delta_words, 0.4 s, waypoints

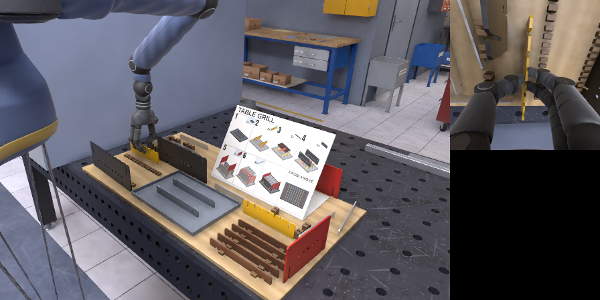R -337 658 1367, -5 100 -6, -67 -8 -74, 0, tips 0 -10 176, 15 10 178, -15 10 178. Base. Camera 725, 1 44 90, 100 -2 0

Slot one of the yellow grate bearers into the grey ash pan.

R right 25 up 62 near 42 ccw 14t500528483i500477488m500477488 B500500500
